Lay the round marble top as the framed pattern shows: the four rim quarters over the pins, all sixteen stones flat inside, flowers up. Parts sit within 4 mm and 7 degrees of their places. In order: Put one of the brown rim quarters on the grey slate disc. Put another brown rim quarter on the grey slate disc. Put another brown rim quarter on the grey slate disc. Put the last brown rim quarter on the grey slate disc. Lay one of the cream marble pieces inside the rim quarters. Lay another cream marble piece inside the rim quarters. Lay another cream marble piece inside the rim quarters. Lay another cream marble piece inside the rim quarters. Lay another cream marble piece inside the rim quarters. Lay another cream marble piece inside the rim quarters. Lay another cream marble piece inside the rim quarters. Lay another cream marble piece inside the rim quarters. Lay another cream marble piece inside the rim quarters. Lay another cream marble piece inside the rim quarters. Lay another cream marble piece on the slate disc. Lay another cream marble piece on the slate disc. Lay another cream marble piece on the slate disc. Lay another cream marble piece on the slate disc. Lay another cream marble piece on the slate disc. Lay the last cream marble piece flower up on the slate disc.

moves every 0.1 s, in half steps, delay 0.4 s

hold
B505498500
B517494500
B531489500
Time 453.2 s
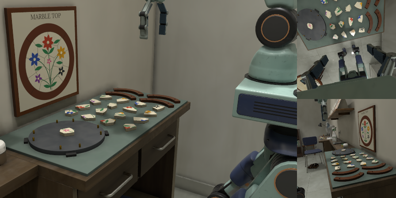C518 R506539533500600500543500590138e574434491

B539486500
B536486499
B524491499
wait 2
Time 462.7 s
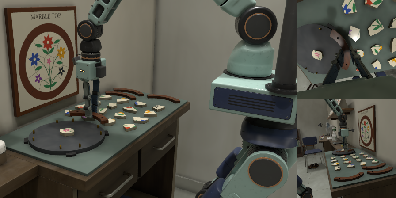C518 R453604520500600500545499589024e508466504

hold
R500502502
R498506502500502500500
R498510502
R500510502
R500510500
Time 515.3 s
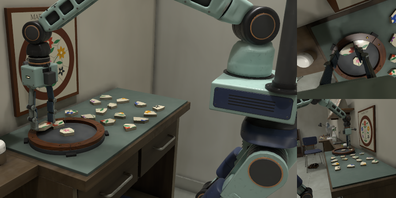C518 R420605495500600500548500588059e494489487

R500502502500502500510
R500500500500500500509
R500500500500500500500
hold
hold
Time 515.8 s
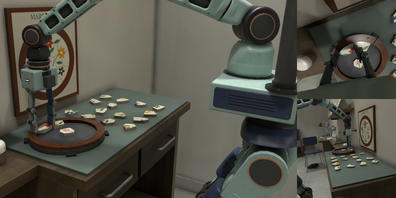C518 R419607496500600500550500587059e494491487

hold
R500492500
R504484503
R515482515
R529488530500502500484
R543488550500504500500
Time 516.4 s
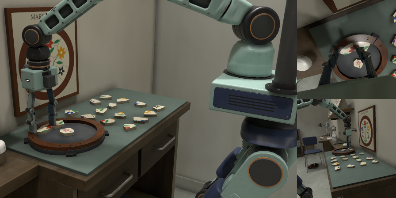C518 R419607496500600500550500587068e494491487

R558488565500506500500
R570488578500506500500
R577488583500506500500
R580490588500506498500
R580492586500506498500
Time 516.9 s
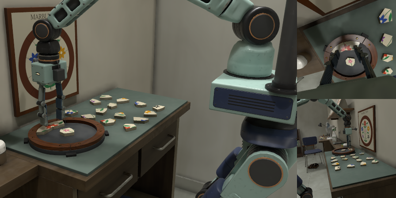C518 R426603504500600500552500586052e497483490

R580496586500506498500
R580498588500506498500
R580500588500506498500
R580502588500506498500
R580504586500506498500
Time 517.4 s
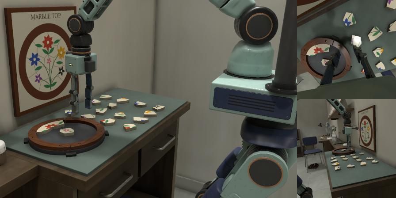C518 R447600527499600500556500583052e505469501

R580506588500506500500
R580508588500506500500e525494548
R580510588500508498500e523498548
R575512581500506498500
R570512576502506498500
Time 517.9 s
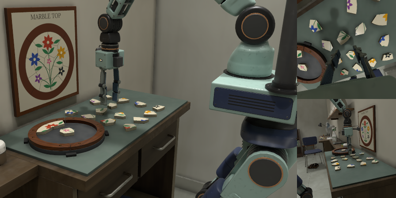C518 R471601553499600500561501579052e515462519

R557512561
R542510545500504500500
R529508530
R515506517
R507502507
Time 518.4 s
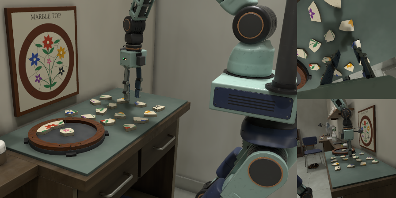C518 R489603573500600500566500576052e521463530

R502500502
hold
hold
R500514500
R500526500
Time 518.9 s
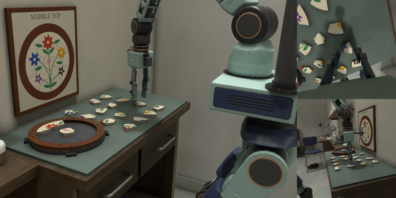C518 R494605579500600500566500575052e524464536

R500528500
R500522500
R500514500
hold
R500502498
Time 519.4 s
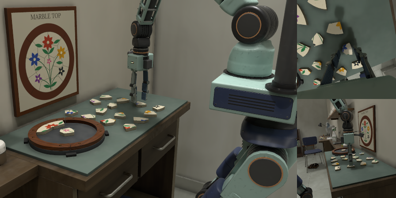C518 R494609579500600500566500575052e523465537

R500502498500500500483
hold
R500500500
hold
hold
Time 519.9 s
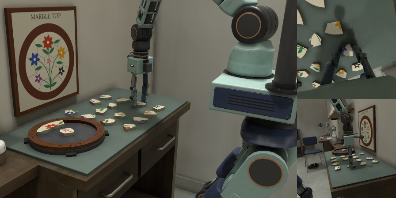C518 R494611579500600500566500575052e522468538

hold
R500498500500500500494
R500488500
R502476500
R502466500
R500464500
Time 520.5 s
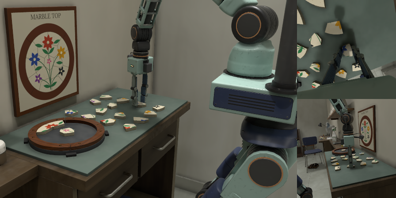C518 R494611578500600500566500575039e522468538

R500472500
R500484500
hold
hold
hold
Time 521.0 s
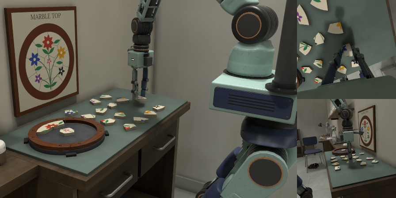C518 R494604579500600500566500575039e524463536

R489496485500488500500
R477494471500474500500
R464492454502460498500
R455492440500450500500
R445492430500440500500
R440492424500434500500
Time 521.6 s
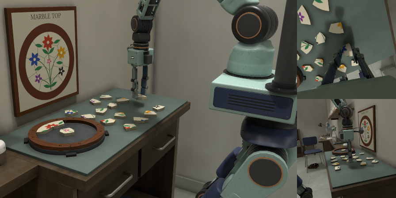C518 R494603577500600500564501577039e524462534

R437494420500432500500
R437494418500430500500
R439496420500432500500
R437496418500430500500
R439498420500432500500
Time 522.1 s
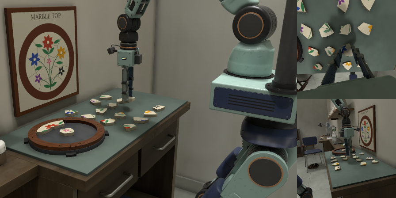C518 R481601561500600500520500598039e522460527

R439498420500432500500
R439500420498430502500
R437502420498430502500
R439502420500432500500
R437504420502432500500
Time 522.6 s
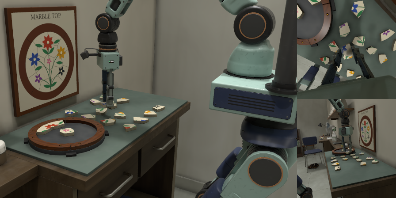C518 R464599539500600501456499590039e517461520

R437504418500430502500
R439506420500430502500e468534475
R439506420500432502500
R439508420500434500500
R442508425500436500500
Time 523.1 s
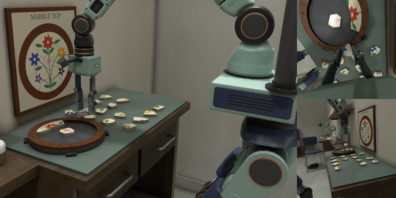C518 R448600517500600500410500544039e510467515

R447508432500440502500
R458508445500452502500
R466506456500462502500
R477504471500476502500
R489502483500486502500
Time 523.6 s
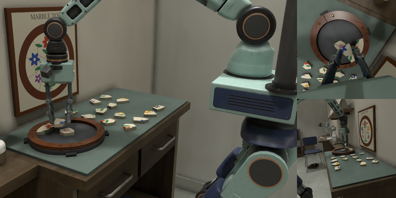C518 R431602495501600500402501481039e500479508

R495502493
hold
hold
hold
R500500500500500498500
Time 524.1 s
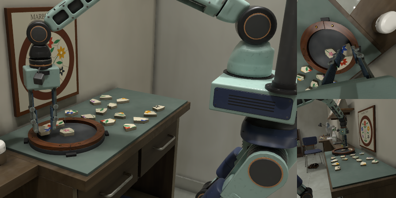C518 R423603485500600500413500451039e496486504

R500502500
R500506500
R502508500
R500508500
R498508500500502500500
R494508501
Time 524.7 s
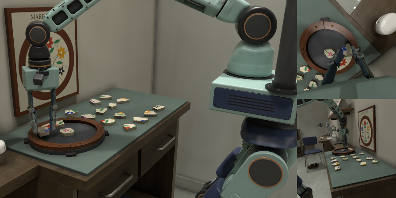C518 R423604484500600500413500451039e495487504

R496506501
R500504500500500500510
R500500500500500500509
hold
R500500500
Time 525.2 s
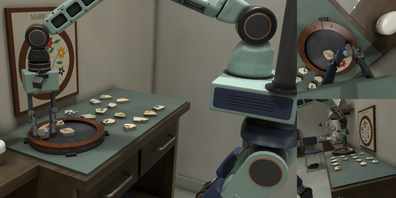C518 R423606484500600500413500451039e495489504

hold
hold
hold
R500492500
R502484502
R518482514500502500500
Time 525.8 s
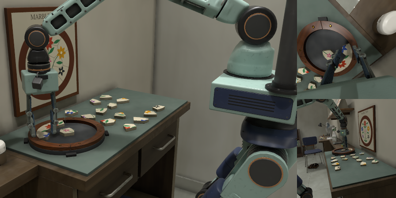C518 R423607484500600500413500451048e494489504

R535486528500502500513
R556488544500502500500
R572488558500502500500
R588486569500504500500
R597488575
R601492578500504498500
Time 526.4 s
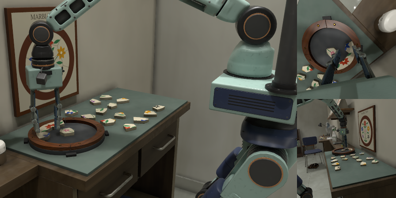C518 R426603487500600500412500452049e497484506

R599494577
R600498580500504498500
R601500578498504498500
R601502578
R599506577500504498500
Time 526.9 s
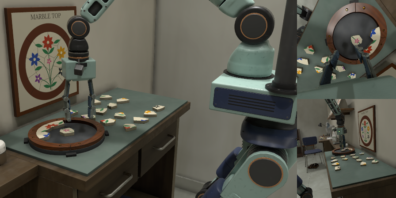C518 R450600506499600500411499455061e511467517

R597510575
R599512577500504498500
R593512574500504498500
R586514567
R571514553500502498500
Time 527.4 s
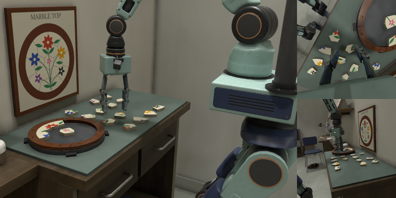C518 R476600527499600500409499458061e526457528

R554512544
R535508528500502498500
R519506516
hold
hold
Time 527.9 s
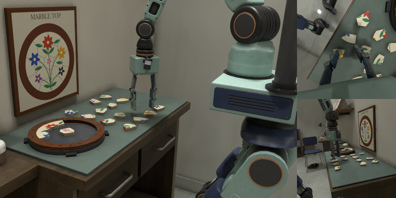C518 R500604545499600500408499460061e539454538

hold
R500512500
R500524500
R500526498
R500520500
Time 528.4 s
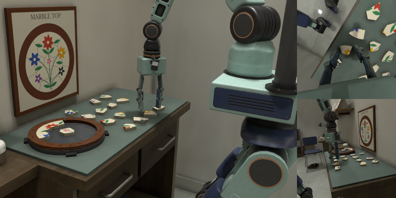C518 R505605550500600500408500461061e541455541

R500514500
hold
R500502500
hold
R500500500500500500482
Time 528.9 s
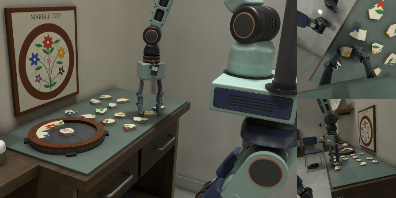C518 R505610549500600500408500461061e537458542

hold
R498500500
hold
hold
hold
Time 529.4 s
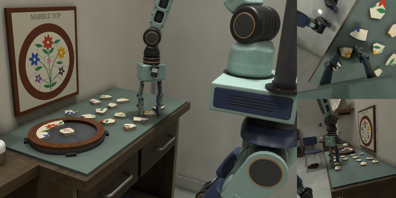C518 R505611550500600500408500461056e536459542

R500494500500500500494
R500484500
R502472500
R502464500
R500468498
R500478500
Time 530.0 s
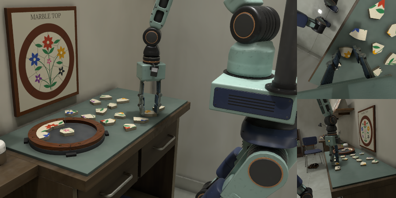C518 R505610550500600500408500461048e537458542

R500490500
R500496500
hold
hold
hold
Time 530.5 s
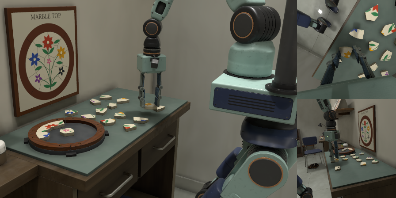C518 R505603550500600500408500461048e542453540

R491498496500512500500
R482496490500526500500e482496480
R469494483500540500500e471496472
R459492479502552500500e470498469
R454492476500562500500e466498467
R448492473500568502500e462500464
R444492472500568502500e463502462
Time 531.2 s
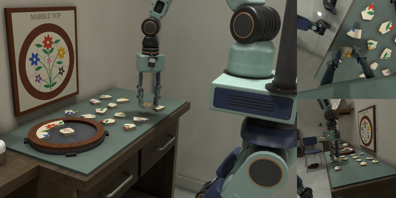C518 R503602549500600500405500470048e541453538

R446494473500568500500e463506462
R447496471500570500500
R447496471500572502500
R446496473500570502500
R446496473500570502500
